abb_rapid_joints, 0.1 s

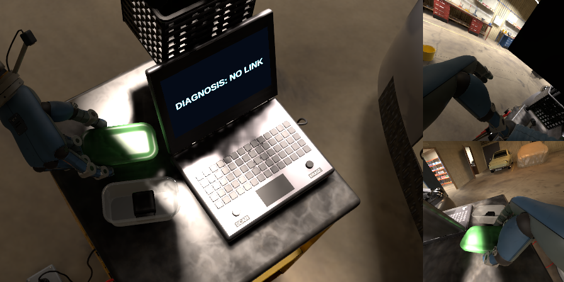R joints 110 -6 22 84 109 81 38, 695 -315 974, 50 -50 -71, -71 -71 0, 60, tips 26 16 198, 27 132 200, 11 71 101, -19 68 90. L joints 141 30 41 141 31 63 18, 630 80 1267, 54 -67 -51, -76 -65 6, 154, tips 26 17 196, 37 -167 199, 7 -168 200, -22 -169 194. Torso joints 373. Camera 377 -714 1988, 42 18 -89, 54 -84 8
T_ROB_R: MoveAbsJ [110.2,-6.4,22.3,83.7,109.2,81.4,37.5], vmax, fine, tool0;
T_ROB_R: g_MoveTo 60.3;
T_ROB_R: Set_thumb [26.1,15.7,197.8];
T_ROB_R: Set_index [26.7,132.5,199.7];
T_ROB_R: Set_middle [10.9,71.5,101.4];
T_ROB_R: Set_ring [-18.5,67.8,90.4];
T_ROB_L: MoveAbsJ [141.4,30.3,41.3,141.5,31.4,62.6,18.0], vmax, fine, tool0;
T_ROB_L: g_MoveTo 153.6;
T_ROB_L: Set_thumb [26.4,17.3,196.4];
T_ROB_L: Set_index [37.1,-167.0,198.5];
T_ROB_L: Set_middle [7.0,-167.6,199.6];
T_ROB_L: Set_ring [-22.1,-168.6,193.7];
Set_torso [372.8];

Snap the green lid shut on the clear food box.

T_ROB_R: MoveAbsJ [116.6,-2.9,23.2,90.8,111.4,81.3,35.3], vmax, fine, tool0;
T_ROB_R: g_MoveTo 45.4;
T_ROB_R: Set_thumb [27.5,42.6,195.1];
T_ROB_R: Set_index [29.4,105.9,196.8];
T_ROB_R: Set_middle [10.9,71.8,101.1];
T_ROB_R: Set_ring [-18.5,68.1,90.0];
T_ROB_L: MoveAbsJ [141.4,30.2,41.3,141.4,31.7,62.6,17.9], vmax, fine, tool0;
